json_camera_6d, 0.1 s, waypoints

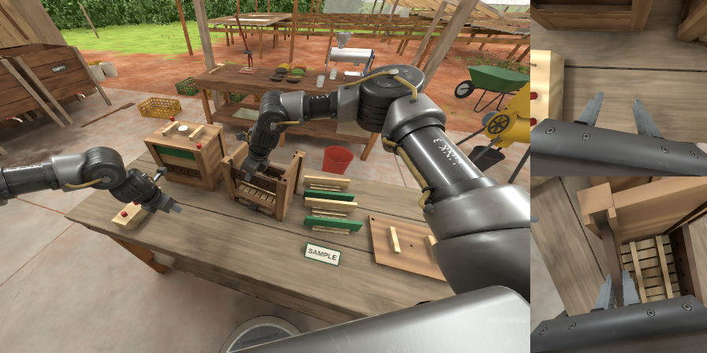R -59 -2 663, -29 56 78, 46 -63 63, 14. L -350 112 665, 5 42 91, 89 39 -23, 52. Base. Head -11 45. Camera 1479, 0 -70 -71
{"right": {"position": [-0.059, -0.002, 0.663], "rotation": [-0.841, -0.535, 0.079, 0.459, -0.630, 0.626], "gripper": 0.014}, "left": {"position": [-0.350, 0.112, 0.665], "rotation": [0.448, -0.821, 0.353, 0.892, 0.387, -0.233], "gripper": 0.052}, "base": [0.000, 0.000, 0.000], "head": [-0.184, 0.788]}

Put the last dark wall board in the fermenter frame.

{"right": {"position": [-0.058, 0.042, 0.707], "rotation": [-0.855, -0.505, 0.120, 0.461, -0.632, 0.623], "gripper": 0.000}, "left": {"position": [-0.349, 0.112, 0.665], "rotation": [0.449, -0.821, 0.353, 0.892, 0.387, -0.233], "gripper": 0.052}, "base": [0.000, 0.000, 0.000], "head": [-0.198, 0.788]}
